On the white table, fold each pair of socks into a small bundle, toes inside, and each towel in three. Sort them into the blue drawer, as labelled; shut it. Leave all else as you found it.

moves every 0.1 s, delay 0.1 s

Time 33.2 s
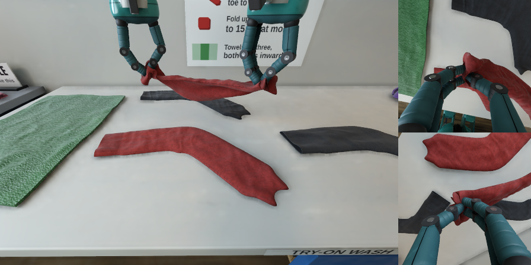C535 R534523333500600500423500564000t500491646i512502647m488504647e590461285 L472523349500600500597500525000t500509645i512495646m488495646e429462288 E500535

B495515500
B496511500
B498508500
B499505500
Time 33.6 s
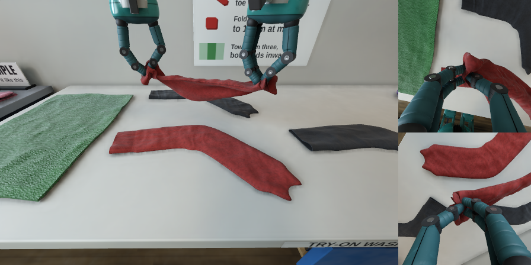C535 R534523333500600500423500564000t500491646i512502647m488504647e590461286 L472523349500600500597500525000t500509645i512495646m488495646e429462288 E500535

hold
hold
hold
hold
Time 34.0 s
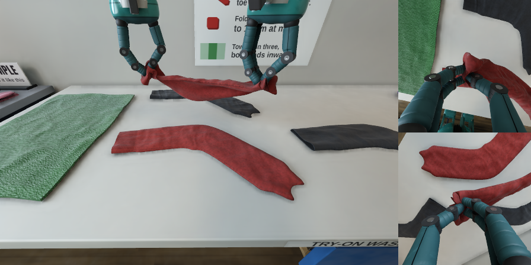C535 R534523333500600500423500564000t500491646i512502647m488504647e590461285 L472523349500600500597500525000t500509645i512495646m488495646e428462288 E500535

hold
hold
E500506
E500515
E500521
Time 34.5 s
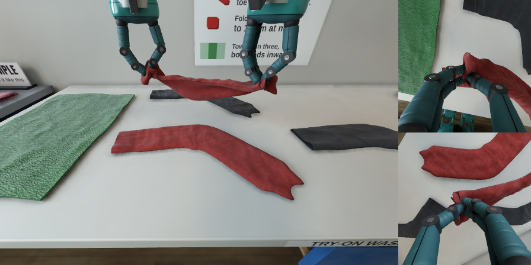C536 R534523333500600500423500564000t500491646i512502647m488504647e590461285 L472523349500600500597500525000t500509645i512495646m488495646e428462288 E500536

E500517
hold
hold
hold
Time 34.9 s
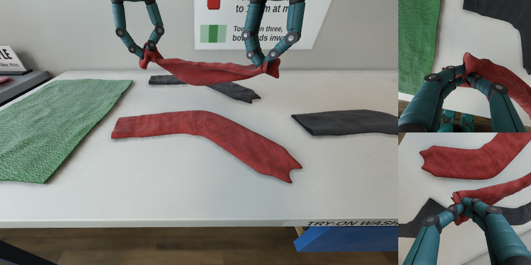C540 R534521334500600500423500564000t500491646i512502647m488504647e590460286 L472521350500600500597500525000t500509645i512495646m488495646e428461289 E500540

hold
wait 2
R501502496 L502502498
R503503492500501500500 L504503497500501500500
R504504491500502500500 L505504496500502500500
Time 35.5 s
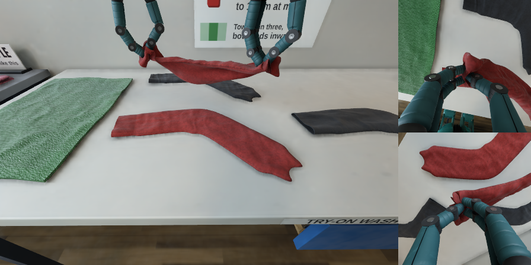C540 R534522333500600500423500564000t500491646i512502647m488504647e592460286 L473522349500600500597500525000t500509645i512495646m488495646e428461289 E500540

R504505491500502500500 L505504496
R503506491 L504506496500501500500
R503506491500502500500 L504507496500502500500
R503507490500502500500 L503508495500502500500
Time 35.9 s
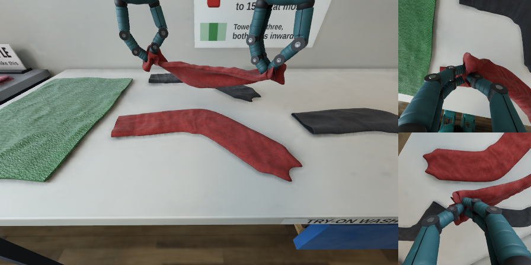C540 R536524329500600500425500566000t500491646i512502647m488504647e595461284 L475524348500600500597500522000t500509645i512495646m488495646e428462289 E500540

R502509489500502500500 L503508494500502500500
R502510490500502500500 L502509494500502500500
R502510490500502500500 L502510494500503500500
R501512491500502500500 L501512493
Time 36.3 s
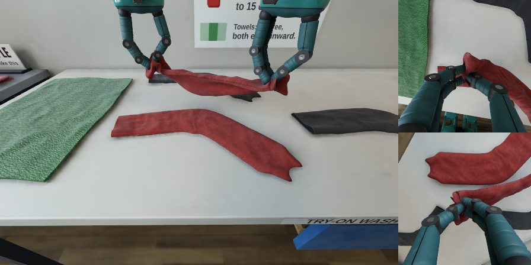C540 R536528325500600500427500568000t500491646i512502647m488504647e598463283 L476528345500600500598500519000t500509645i512495646m488495646e427464288 E500540

R500514491 L500513493
R498515492499501500500 L499515493500501500500
R497516492 L498516492
R496516492 L496516492
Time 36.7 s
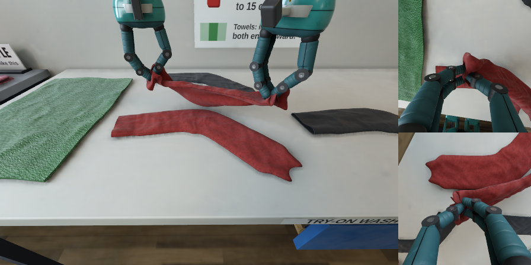C540 R536534321500600500428500570000t500491646i512502647m488504647e599466282 L476534342500600500599500517000t500509645i512495646m488495646e424467288 E500540

R496515491 L496516491
R496514490 L496514490
R496513489 L496513488
R496511488501500500500 L496511488
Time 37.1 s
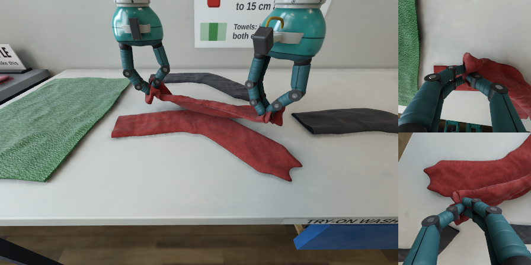C540 R534541317500600499428500570000t500491646i512502647m488504647e599470282 L474540338500600500599500517000t500509645i512495646m488495646e420470286 E500540

R496510488e501501499 L496510489
R497509489 L496509489
R497507490 L496508489
R497507490 L496507490
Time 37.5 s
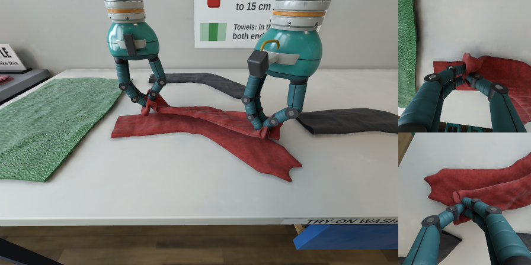C540 R533545312500600500428500570000t500491646i512502647m488504647e599471282 L472545333500600500599500517000t500509645i512495646m488495646e416471285 E500540

R496506491 L497506491
R496506491 L497506491
R497505491 L497505491
R497504492 L497504492
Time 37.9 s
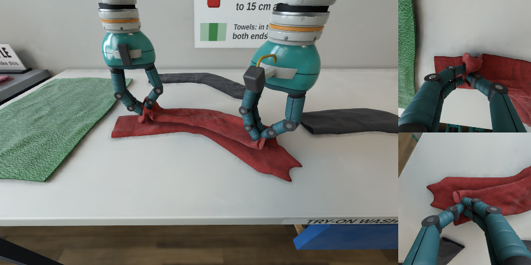C540 R531548307500600500428500570000t500491646i512502647m488504647e599472282 L471548328500600500599500517000t500509645i512495646m488495646e413472284 E500540

R497504493 L497504493
R499503495
R500501498 L499501499
hold
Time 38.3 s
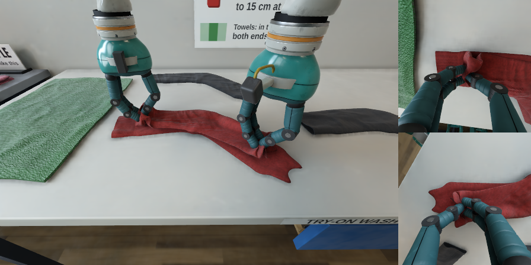C540 R531549305500600500428500569000t500491646i512502647m488504647e599473282 L470549326500600500599500517000t500509645i512495646m488495646e411473283 E500540

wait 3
R500501500
L500501500
R500501500
R500501500 L500501500
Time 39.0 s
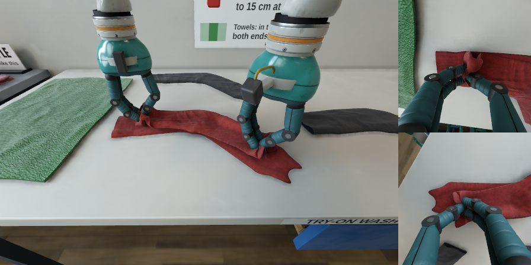C540 R530549305500600500428500569000t500491646i512502647m488504647e599473282 L470549326500600500599500517000t500509645i512495646m488495646e411473283 E500540

R500502500 L500501500
L500502500
R500501500
L500501500
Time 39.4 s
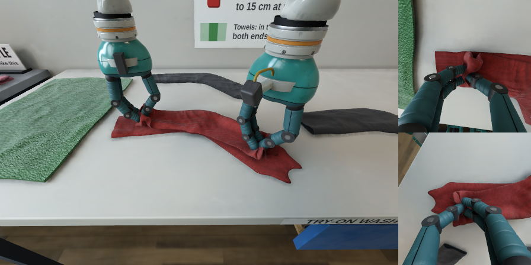C540 R530550305500600500428500569000t500491646i512502647m488504647e599474282 L470549326500600500599500517000t500509645i512495646m488495646e411473283 E500540

R500501500 L500501500
hold
R500501500 L500501500
hold
hold
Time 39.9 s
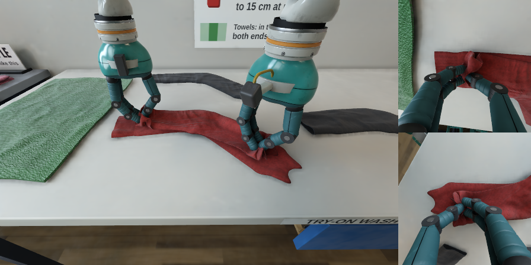C540 R530550305500600500428500569000t500491646i512502647m488504647e599474282 L470550326500600500599500517000t500509645i512495646m488495646e411473283 E500540

hold
Rt500524486i500482490m500482490 Lt500478488i500516492m500517492
R501500499t500511493i500496496m500495496 L499500500t500491494i500504496m500504496
R502500499t500490499i500516500m500515500 L497500499t500511499i500485500m500485500
R502500498t500478500i500526500m500520500 L497500499t500523501i500476501m500475501
R502500498t500475500i500527500m500522500 L497500500t500526501i500475501m500473501
R502500498t500483500i500519500m500519500 L498500500t500517501i500483501m500482501
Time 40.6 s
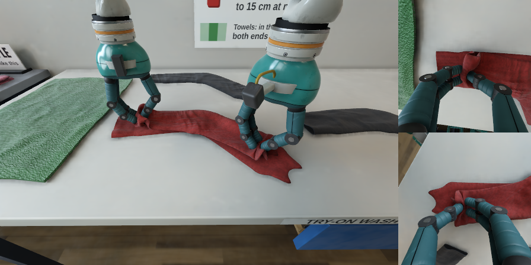C540 R531550304500600500428500569022t500479645i512518647m488517647e599474281 L469550326500600500599500517025t500522645i512480646m488480647e410473282 E500540

R502500498t500494500i500509500m500511500 L498500499t500506500i500493500m500493500
R502500498i500503500 L498500499
R502500499 L497500500
R502500499 L497500500
